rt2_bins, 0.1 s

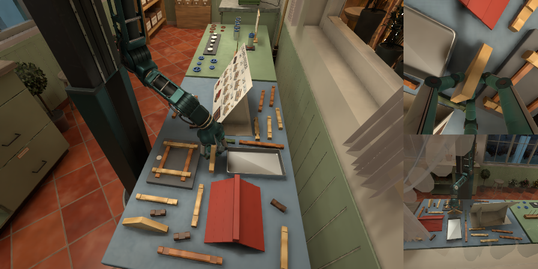R 324 -105 52, 4 0 -100, -100 -1 -4, 21, tips 0 -22 152, 14 8 152, -16 9 151. Base. Camera 385 -600 666, -14 69 -71, 99 17 -3

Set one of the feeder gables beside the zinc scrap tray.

0 128 128 128 128 128 128 245 128 128 128 128 128 128 128 128 128 128 128 128
